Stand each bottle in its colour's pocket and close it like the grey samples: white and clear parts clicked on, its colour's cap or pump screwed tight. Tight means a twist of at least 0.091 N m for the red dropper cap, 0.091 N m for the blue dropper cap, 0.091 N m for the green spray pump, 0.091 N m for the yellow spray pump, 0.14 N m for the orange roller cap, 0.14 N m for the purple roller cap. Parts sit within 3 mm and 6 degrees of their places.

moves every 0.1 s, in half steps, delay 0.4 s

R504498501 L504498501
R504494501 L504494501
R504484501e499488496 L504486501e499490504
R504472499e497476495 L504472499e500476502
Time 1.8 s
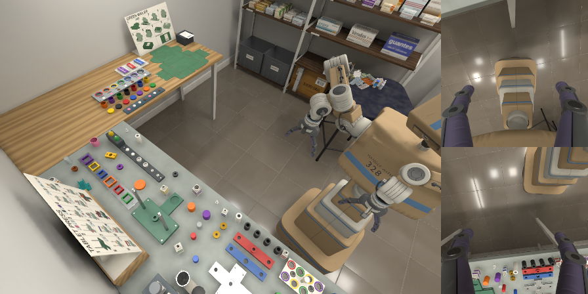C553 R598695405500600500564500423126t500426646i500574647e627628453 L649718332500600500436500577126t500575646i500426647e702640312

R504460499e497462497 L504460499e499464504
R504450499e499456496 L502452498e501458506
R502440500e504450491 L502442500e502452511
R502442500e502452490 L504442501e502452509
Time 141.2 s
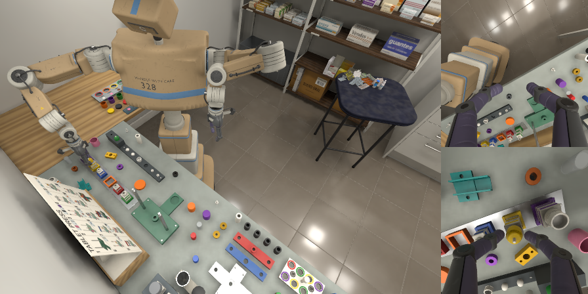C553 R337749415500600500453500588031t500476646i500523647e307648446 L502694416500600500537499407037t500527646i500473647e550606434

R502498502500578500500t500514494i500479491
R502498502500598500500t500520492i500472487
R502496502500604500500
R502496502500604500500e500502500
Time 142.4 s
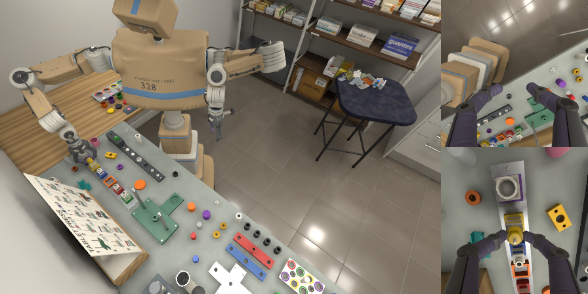C553 R337749415500600500582500558020t500482645i500518646e306650447 L502694416500600500537499407037t500527646i500473647e550606434

R502498502500600502500
R502498502500586500500
R502496502500568500500
R502496502500558500500t500515494i500477491
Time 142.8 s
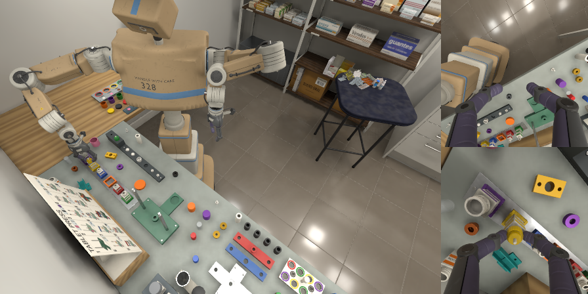C553 R337749415500600500599500489020t500482645i500518646e306651448 L502694416500600500537499407037t500527646i500473647e550606434

R502496502500556500500t500509497i500485495e503498495
R502498502500554500500t500507497i500488496
R502498500500554500500
R502496502500554502500t500508497i500488496
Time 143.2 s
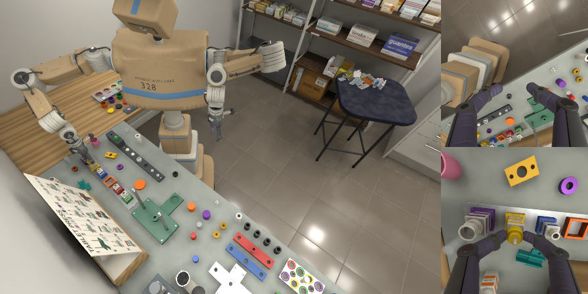C553 R337749415500600500578500437020t500482645i500518646e306652448 L502694416500600500537499407037t500527646i500473647e550606434

R502496502500556502500
R502496502500556500500
R500496502500554500500
R500496502500554500500
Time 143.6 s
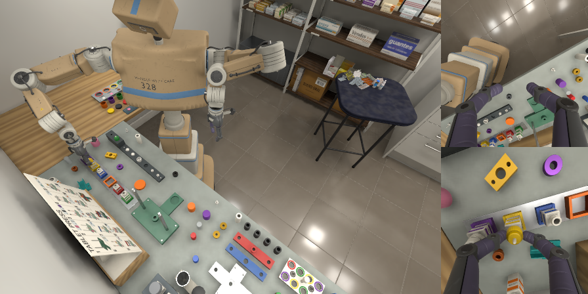C553 R337750415500600501549500413021t500481645i500519646e306652448 L502694416500600500537499407037t500527646i500473647e550606434

R502498502500556500500
R502498502500556500500
R502496502500552502500
R502496502500532502500
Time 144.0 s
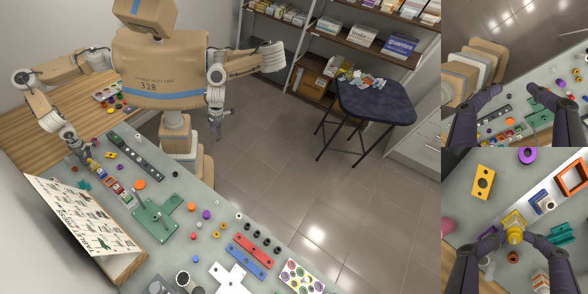C553 R337749415500600500512500401021t500481645i500519646e306653448 L502694416500600500537499407037t500527646i500473647e550606434

R504496501500512500500
hold
hold
R502496502t500506498i500491497
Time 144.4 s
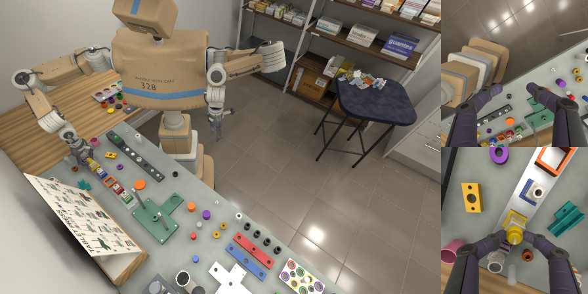C553 R337749415500600501475500403021t500481645i500519646e306653449 L502694416500600500537499407037t500527646i500473647e550606434

Rt500502499i500497499
Rt500499500i500501500
R502496502500494500500t500497500i500503500e501492494
R502496502500458500500t500497500i500503500
R502496502498420500500
R502496502498398500500
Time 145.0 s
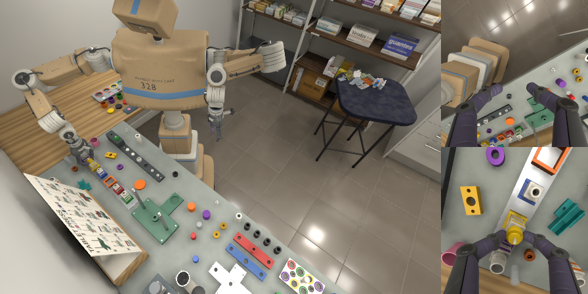C553 R337749415500600501473501404023t500480646i500519646e306653449 L502694416500600500537499407037t500527646i500473647e550606434

R502496502500394500500t500499500
R502496500500392500500i500501500
R502498500500390500500t500499500
R502498502500392500500e504492491
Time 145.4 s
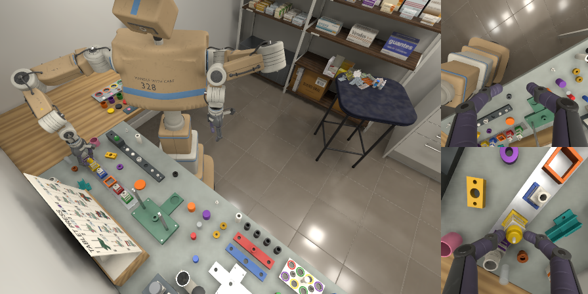C553 R337749415500600500500500400028t500477646i500522646e306652448 L502694416500600500537499407037t500527646i500473647e550606434

R502498502500392500500
R502496502500394500500
R501496504500394500500
R502496502500392500500
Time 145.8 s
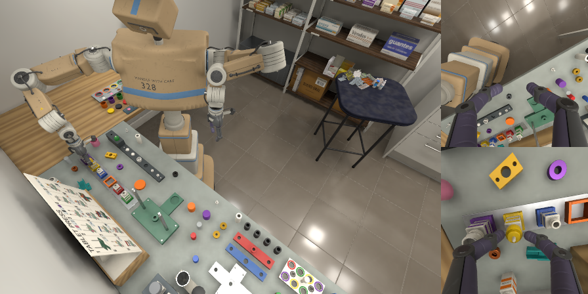C553 R337749415500600500576500434031t500476646i500523646e306652448 L502694416500600500537499407037t500527646i500473647e550606434

R500496502500398500500
R502498502500434500500
R502498502
hold
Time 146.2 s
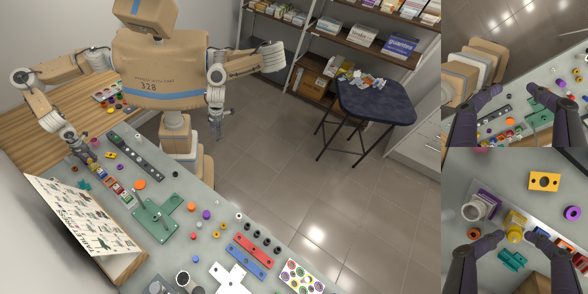C553 R337749415500600500600500494031t500476646i500523646e306651448 L502694416500600500537499407037t500527646i500473647e550606434

hold
Rt500504500i500496500
R502498502
Rt500504500
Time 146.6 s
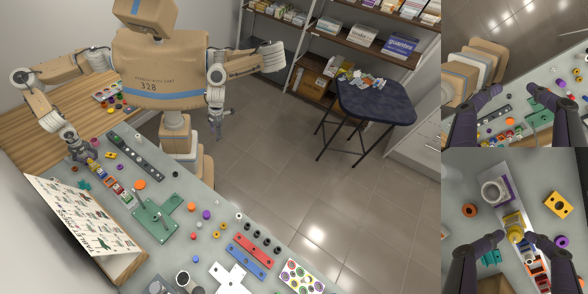C553 R337749415500600500591500541031t500476646i500523646e306651448 L502694416500600500537499407037t500527646i500473647e550606434

R502498502500504500500t500504500i500499500
R502498502500522500500t500503499i500495498
R502498502500542500500t500510496i500484494e504494493
R502498502500552500500t500516493i500474489
R502496500500556500500t500518492i500473488
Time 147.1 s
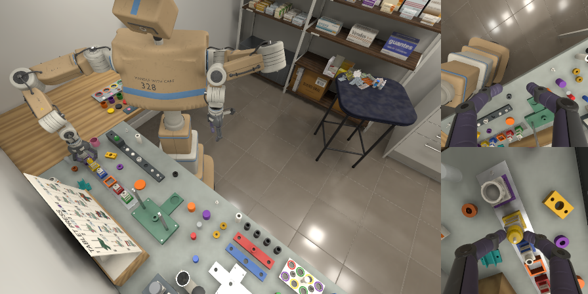C553 R337749415500600500591500541025t500479646i500521646e306651448 L502694416500600500537499407037t500527646i500473647e550606434

R502496502500556500500
R502496502500556502500
R502496502500554502500
R502496502500554500500
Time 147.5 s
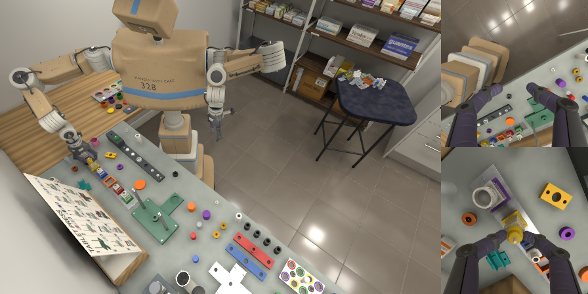C553 R337750415500600501598500518021t500481645i500519645e306650447 L502694416500600500537499407037t500527646i500473647e550606434

R502496502500556500500
R502498502500556500500
R502498502500554502500
R500496502500554502500
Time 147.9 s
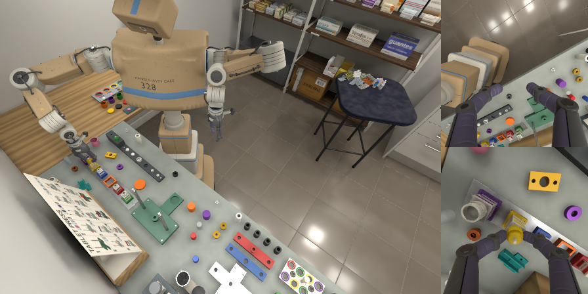C553 R337749415500600501598500479020t500482645i500518645e306651447 L502694416500600500537499407037t500527646i500473647e550606434

R502496502500556500500
R502496502498556500500
R502498502500556500500
R502496502500550500500
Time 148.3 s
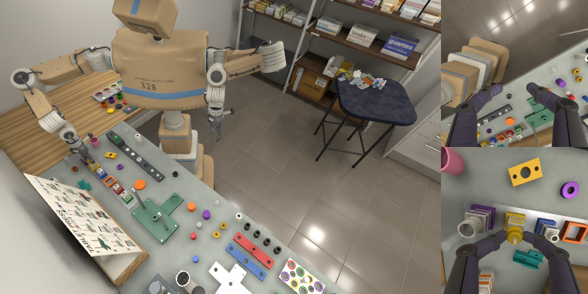C553 R337750415500600501583500444020t500482645i500518645e306652448 L502694416500600500537499407037t500527646i500473647e550606434

R502496502500534500500
hold
hold
hold
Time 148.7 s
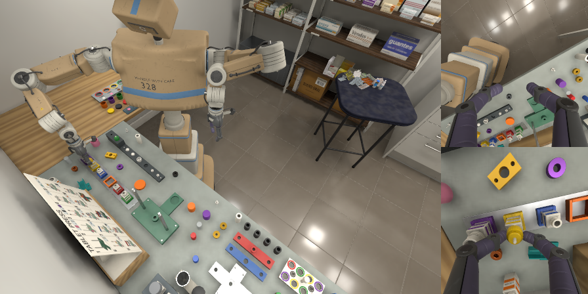C553 R337749415500600500554500416020t500482645i500518645e306652449 L502694416500600500537499407037t500527646i500473647e550606434

Rt500509497i500486495
R502496502t500499500i500499500
Rt500498500i500502500
R502496502500494500500t500498500i500503500
R502496502500458500500e504492491
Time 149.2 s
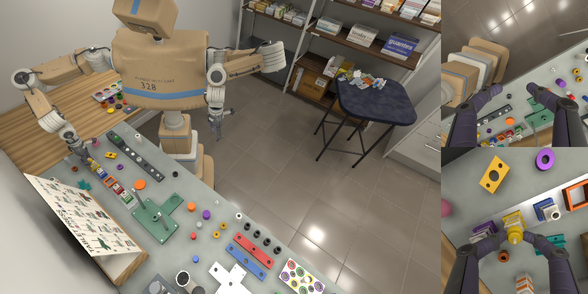C553 R337749415500600500541500409020t500482645i500518645e306653449 L502694416500600500537499407037t500527646i500473647e550606434

R502496502500420500500
R502496500498398500500
R502496502500392500500
R502496502500392500500t500499500
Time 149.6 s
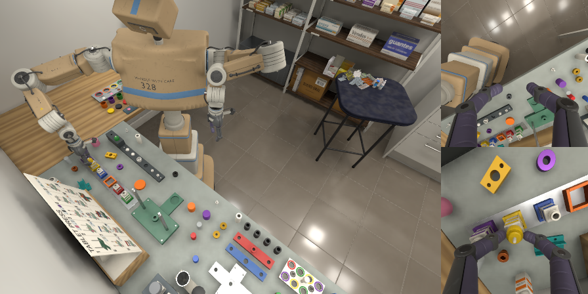C553 R337749415500600501551500414027t500479645i500522646e306652449 L502694416500600500537499407037t500527646i500473647e550606434

R502496500500394500500
R502498502500392500500e504496493
R502498502500390500500t500499500
R502496502500392500500i500501500
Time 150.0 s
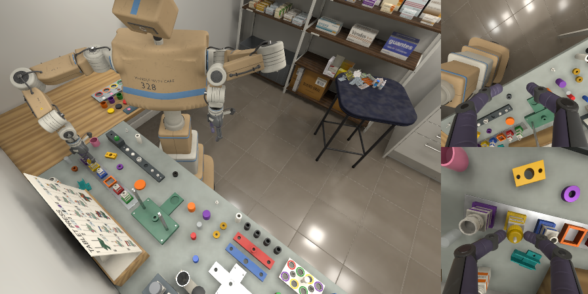C553 R337749415500600500592500461027t500479645i500522646e306651448 L502694416500600500537499407037t500527646i500473647e550606434

R502496500498394500500i500501501
R502496502500392500500t500499501i500502501e504492491
R502498502500398500500
R502496502500434500500t500499500
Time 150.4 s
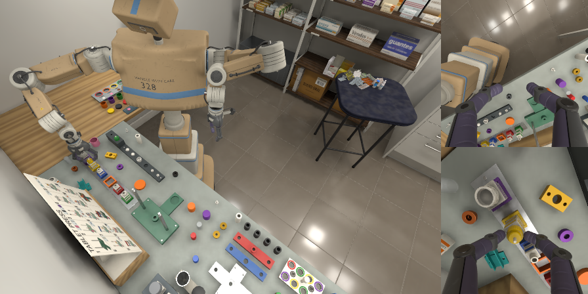C553 R337749415500600501594500535028t500478645i500522646e306651448 L502694416500600500537499407037t500527646i500473647e550606433

R502496502500474500500t500499500
hold
R502498502
hold
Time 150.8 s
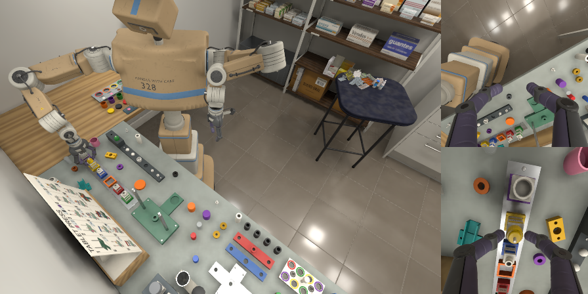C553 R337749415500600500548500588031t500476646i500523647e306650447 L502694416500600500537499407037t500527646i500473647e550606434

hold
Rt500505500i500495500
R502498502
Rt500505500i500495500
R502498502500504500500t500501500i500498500
R502498502500522500500t500507498i500490497
